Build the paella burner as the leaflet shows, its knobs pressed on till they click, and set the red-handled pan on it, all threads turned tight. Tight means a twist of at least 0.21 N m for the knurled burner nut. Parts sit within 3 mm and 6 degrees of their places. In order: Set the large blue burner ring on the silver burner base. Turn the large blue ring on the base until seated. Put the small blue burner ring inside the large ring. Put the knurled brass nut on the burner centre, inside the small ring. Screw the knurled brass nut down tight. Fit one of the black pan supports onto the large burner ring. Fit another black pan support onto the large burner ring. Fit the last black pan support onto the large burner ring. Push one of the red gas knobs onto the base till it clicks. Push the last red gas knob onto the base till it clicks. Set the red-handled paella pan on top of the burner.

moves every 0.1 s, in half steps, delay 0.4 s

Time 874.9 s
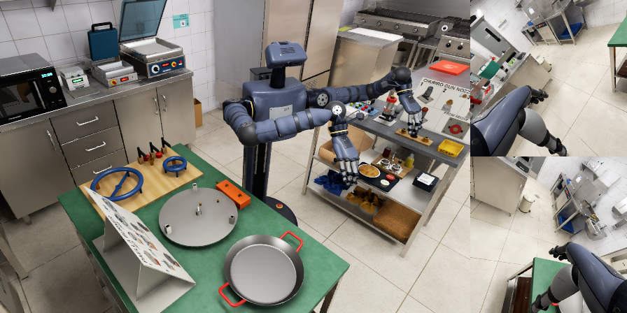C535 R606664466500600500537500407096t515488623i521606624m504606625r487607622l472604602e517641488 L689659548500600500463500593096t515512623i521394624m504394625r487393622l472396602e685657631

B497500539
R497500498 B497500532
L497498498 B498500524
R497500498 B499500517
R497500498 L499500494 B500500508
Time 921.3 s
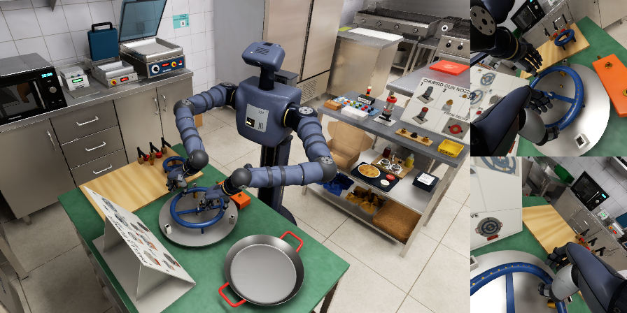C535 R445708480500600499408501538038t515520624i521573625m504573625r487574622l472575610e447647547 L488708462500600499592500461038t515480624i521427626m504427626r488426621l473424609e586662466

R499498448499440498500 L501500552502438499500
R497502450497440500500 L498502551503438500500
R498510454497446500500 L498508547501444502500
R500526467500460500500 L500522533500460500500
R500534480500478500500 L502532519502476499500
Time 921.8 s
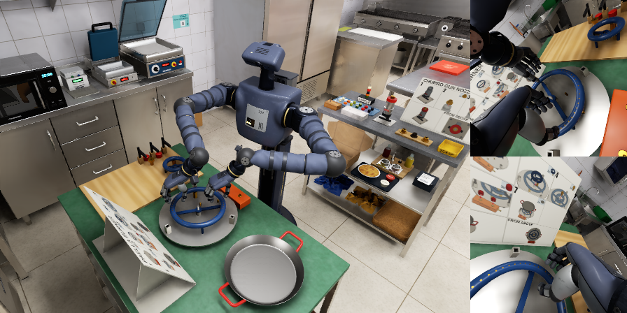C535 R445707466500600501401500483038t515520624i521574625m504573625r487574622l472575610e447645547 L488706475500600499599500516038t515480624i521427626m504427626r488426621l473424609e591656466

R501524492497490500500 L500522507
L500508503500498500500
hold
hold
R500500500
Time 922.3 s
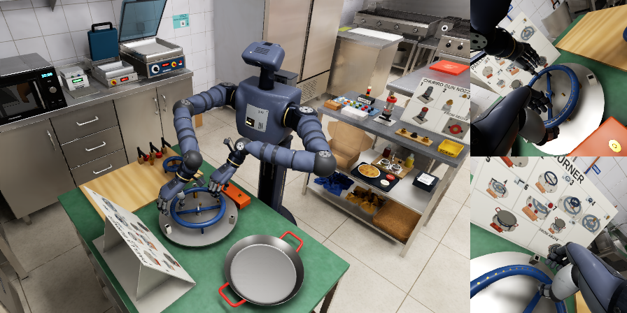C535 R445711456500600501417501444038t515520624i521574625m504573625r487574622l472575610e445649547 L488710486500600500583500556038t515480624i521427626m504427626r488426621l473424609e583658466

hold
L500502497
hold
hold
R500502500 L500502500
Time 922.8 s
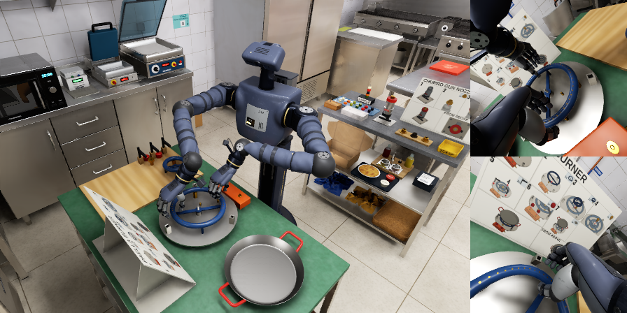C535 R445712456500600500418500443038t515520624i521574625m504573625r487574622l472575610e445649548 L488711486500600500583500556038t515480624i521427626m504427626r488426621l473424609e582658466

R500512500 L502512499
R500524500501500502500 L502524499
R500528500 L500528500
R502524499 L500524500
R500514500 L500512500
hold
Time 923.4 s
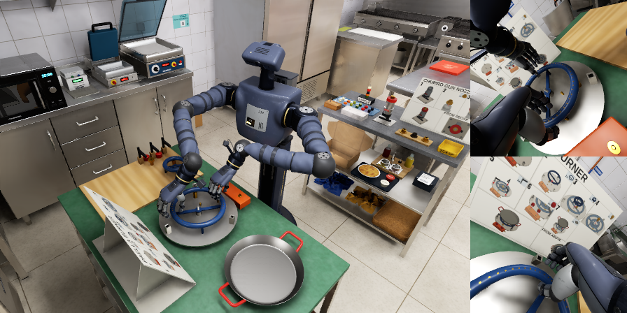C535 R445713456501600500418500443038t515520624i521574625m504573625r487574622l472575610e445650547 L488713486500600500583500556038t515480624i521427626m504427626r488426621l473424609e582659466

hold
Rt500504500i500496500m500496500r500495500l500497500 Lt500495500i500505500m500505500r500503500l500504500
R500500500t500505500m500495500l500496500 Li500506500m500506500r500504500
Rt500505500i500496500m500495500r500494500 Lt500495500i500506500m500506500r500504500l500505500
Rt500504500i500496500m500495500r500494500l500496500 Lt500495500i500506500m500506500r500504500l500505500
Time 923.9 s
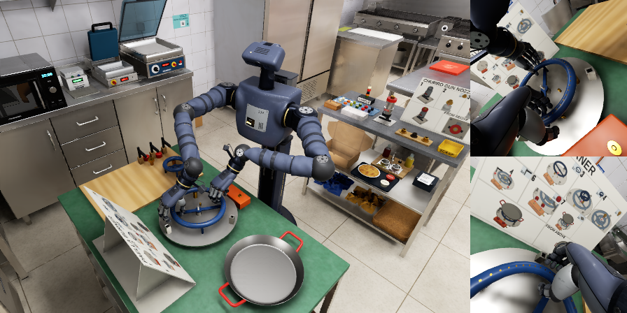C535 R445718455500600500418500443038t515520624i521574625m504573625r487574622l472575610e446653547 L488718486500600500583500556038t515480624i521427626m504427626r488426621l473424609e582662466

Rt500504500i500496500m500495500r500494500l500495500 Lt500496500i500506500m500506500r500504500l500505500
Rt500504500i500496500m500495500r500494500l500495500 Lt500496500i500506500m500501500r500504500l500505500
Rt500504500i500496500m500495500r500494500l500494500 Lt500496500i500501499r500504500l500505500
Rt500502500i500496500m500495500r500494500l500494500 Lt500495499i499504499m501503499r500510500l500508500
Rt500499500i500496500m500495500r500494500l500493500 Lt501487496i499508497m501506498r500501500l500505500
